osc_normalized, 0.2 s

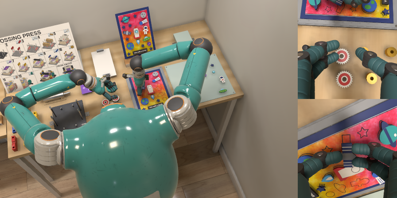R 415 -164 23, 7 -2 -100, 94 -33 8, 12, tips 0 -16 129, 12 14 131, -12 14 131. L 394 -24 79, 1 -58 -82, -100 -1 -1, 26, tips 0 22 145, 12 -21 146, -12 -22 147. Base. Camera -483 -23 1381, 52 -10 -85, -26 -96 -4

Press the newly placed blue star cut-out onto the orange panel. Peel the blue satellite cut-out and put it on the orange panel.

[0.013, 0.029, -0.047, -0.028, -0.052, -0.007, 1.00, 0.000, 0.000, 0.000, 0.000, 0.000, 0.000, 0.000, 0.000, 0.000, 0.000, 0.000, 0.000, 0.000, 0.000, 0.000, 0.58, 0.000, 0.000, 0.000, 0.000, 0.000, 0.000, 0.000, 0.000, 0.000, 0.000, 0.000, 0.000]
